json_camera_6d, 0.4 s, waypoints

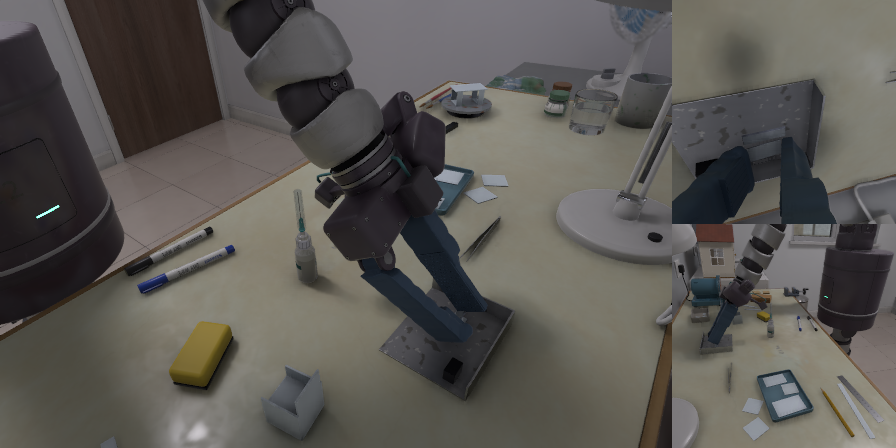R 142 89 458, 58 74 33, 50 -65 57, 27. Camera 1127, -5 -82 -58
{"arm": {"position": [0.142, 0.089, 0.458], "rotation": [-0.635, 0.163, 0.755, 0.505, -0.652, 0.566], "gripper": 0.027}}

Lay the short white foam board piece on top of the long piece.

{"arm": {"position": [0.143, 0.093, 0.462], "rotation": [-0.633, 0.161, 0.757, 0.504, -0.657, 0.561], "gripper": 0.027}}
